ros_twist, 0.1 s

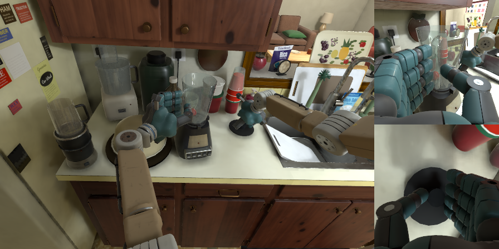R 662 -623 51, 44 -26 -86, -2 -96 28, 33, tips 0 -31 180, 43 29 183, 14 29 183, -14 29 183, -43 29 183. L 686 -215 292, 35 -94 -3, -94 -35 0, 13, tips 0 21 180, 43 -18 183, 14 -18 183, -14 -18 183, -43 -18 183. Camera 200 164 699, 59 -51 -62, -62 -79 5

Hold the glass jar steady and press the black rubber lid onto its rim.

right_twist: {linear: {x: 0.000, y: 0.000, z: 0.000}, angular: {x: 0.00, y: 0.00, z: 0.00}}
right_gripper: {position: 0.029}
right_thumb: {thumb_x: 0.000, thumb_y: 0.000, thumb_z: 0.000}
right_index: {index_x: 0.000, index_y: 0.000, index_z: 0.000}
right_middle: {middle_x: 0.000, middle_y: 0.000, middle_z: 0.000}
right_ring: {ring_x: 0.000, ring_y: 0.000, ring_z: 0.000}
right_little: {little_x: 0.000, little_y: 0.000, little_z: 0.000}
left_twist: {linear: {x: 0.000, y: 0.000, z: 0.000}, angular: {x: 0.00, y: 0.00, z: 0.00}}
left_gripper: {position: 0.000}
left_thumb: {thumb_x: 0.000, thumb_y: 0.000, thumb_z: 0.000}
left_index: {index_x: 0.000, index_y: 0.019, index_z: -0.005}
left_middle: {middle_x: 0.000, middle_y: 0.019, middle_z: -0.005}
left_ring: {ring_x: 0.000, ring_y: 0.024, ring_z: -0.005}
left_little: {little_x: 0.000, little_y: 0.019, little_z: -0.005}
